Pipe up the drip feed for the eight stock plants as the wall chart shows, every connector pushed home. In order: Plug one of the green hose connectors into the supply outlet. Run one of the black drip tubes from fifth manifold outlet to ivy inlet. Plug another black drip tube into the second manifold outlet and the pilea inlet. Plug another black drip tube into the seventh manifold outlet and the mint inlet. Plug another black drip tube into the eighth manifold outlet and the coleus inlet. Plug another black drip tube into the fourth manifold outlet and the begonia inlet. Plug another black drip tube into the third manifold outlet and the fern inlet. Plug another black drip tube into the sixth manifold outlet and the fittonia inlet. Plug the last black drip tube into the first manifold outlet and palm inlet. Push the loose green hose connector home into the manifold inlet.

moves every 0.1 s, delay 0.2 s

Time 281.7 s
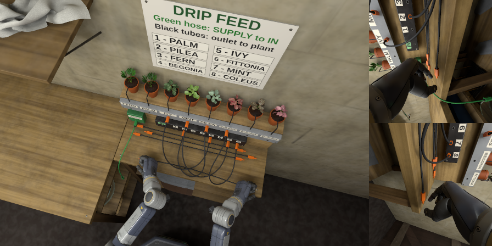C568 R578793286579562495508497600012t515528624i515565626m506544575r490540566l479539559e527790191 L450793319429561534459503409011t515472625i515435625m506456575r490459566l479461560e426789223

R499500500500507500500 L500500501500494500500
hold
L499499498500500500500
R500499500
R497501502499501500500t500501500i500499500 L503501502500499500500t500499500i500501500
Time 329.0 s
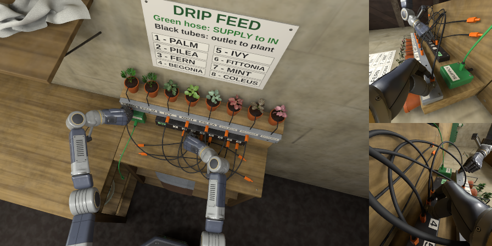C568 R511784350508558581401500510000t517538623i516559625m506545562r490543556l478542551e527765234 L440757370532558575408501538000t518462623i516441626m507455562r490457556l478458551e410744272

hold
L500498497
hold
hold
R502499501 L501498502
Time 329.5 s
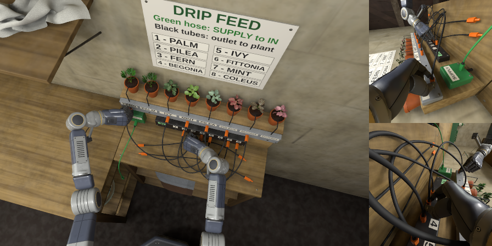C568 R511785350509558581401500511000t516538623i516559625m506545562r490543556l478542551e527767233 L440757370532558575408501538000t516462623i516442626m507455562r490457556l478458551e410746272

R503499504t502528486i506469484 L502498505t501473487i507533483
R502499503t501510496i502489496 L502498503t500491497i502512496
R501499501t500499500i500501500 L501499500t500501500i500499500
R501499499t500498500i500502500 L500499499t500502500i500498500
R501498498t499497500i499503500 L500498498t499503500i499497500
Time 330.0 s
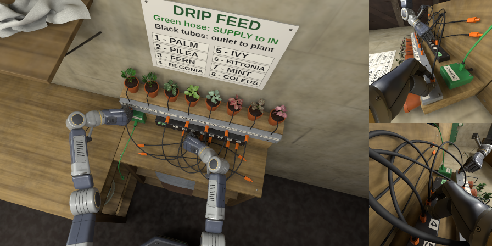C568 R511784350509558581401500511001t516537623i516559626m506545562r490543556l478542551e527766233 L440757370532558575408501538000t517463623i516441626m507455562r490457556l478458551e410744272

R500494496t499496500i499503500 L500494496t499504500i499497500
R499489493t499494501i499504500m500499505r500498504l500498503 L499489492t499505500i499496499m500501505r500501502l501502502
R498487487m500498507r500499504l500499503 L498486486t499504501i500498499m500501504r500502506l500501503
R497487481t499503501i500495500m500499511r500498509l501497508 L496486481t499498501i501505500m499501511r500502509l500502508
R498488475t501509498i502488497m500500507 L494488477t499497501i500505500
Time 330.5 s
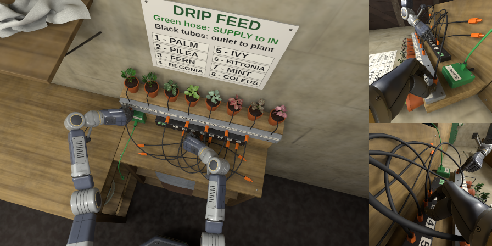C568 R511781347509558581401500511010t515530624i515566626m506544567r490541559l478541553e527768231 L439753367531557576407501538009t516469623i515435625m507456566r490458559l479460553e410747271

R499489471t500503500i501496500m500500505r500499505l501499505 L492490473t499496500i500505500
R500489466t501509497i502491497m500500501r500500501l500500501 L489490469t500492498i501508497m500499501l500500501
R502488462t502519493i503482493m500500497r500500498l500501498 L488489465t500499500i500501500m500500501
R505486458t500502499i500497499m499500500r500500501l501500500 L487487463t501496499i501505499m500500499
R506483456t499500500i499500500m500500497r500500497l501500497 L485485461500500500500t501493498i501508498m500500497r500500497l501500497
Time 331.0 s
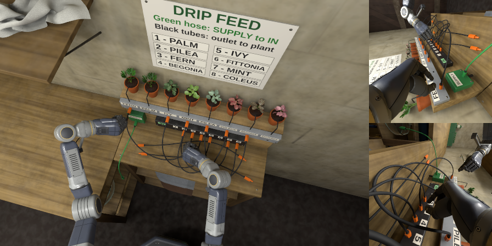C568 R511775330509557581401500511000t516541622i518552623m506544573r490540565l478539559e527777221 L434747352531557576407501538000t515463623i516444624m506456574r490459566l478461559e407758265

R505480456t499493502i498507502m500500502r500500502l500500502 L485486461t500502501i500498501m500499500r500500501l501500500e490512489
R504477457499501500500 L486489462499499500500m500500501e490511488
R500472461499502500500r500500502l500500502 L488497463499499500500r500500502l500500502e487514484
R497467465498503500500 L490505464499498500500e483517478
R496465468498503501500 L491509466498497501500e482518475
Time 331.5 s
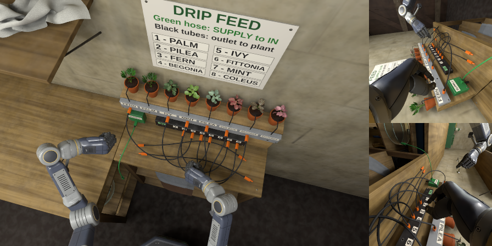C568 R513763307510557581401500512001t515535624i516558625m506544574r490540566l479539560e528783211 L426742331530557576407500536000t515465624i516442626m506456574r490459566l479461559e402766257

R498464470498504501500 L493509469498496501500e483516475
R509469471498505500500 L495505473498496500500e485512479
R520475471498505500500 L496498477498496500500e486506484
R531481472498505501500 L497492480498496500500e486500490
R535486475498504501500 L497489483498496500500e486497494
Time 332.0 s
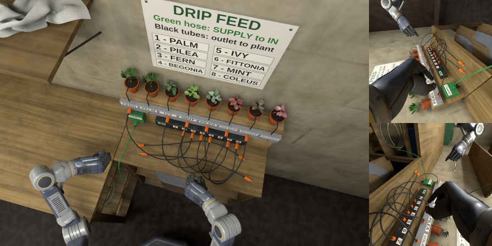C568 R515747292516560579402500520002t515535624i516559625m506544574r490540566l479539559e529781215 L422745316524560577404500529001t515465625i516442626m506456574r490459566l479461560e395773246

R523492484499502500500 L499492490e491497498
R509497494 L500497497
hold
hold
hold
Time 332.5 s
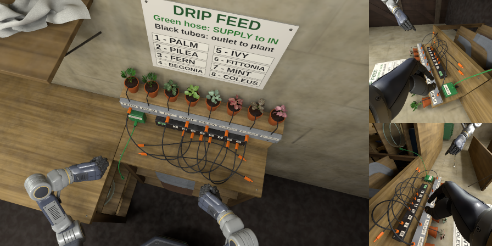C568 R526742284519561577403500524002t515535624i516559625m506544574r490540566l479539559e533779217 L421742311520561576403501525001t515465625i516442626m506456574r490459566l479461560e390772243

R500497500
R500493501502500500500
R500488502504500500500e507496503
R500483504506500499500e515495503
R499479505507500499500e520493503
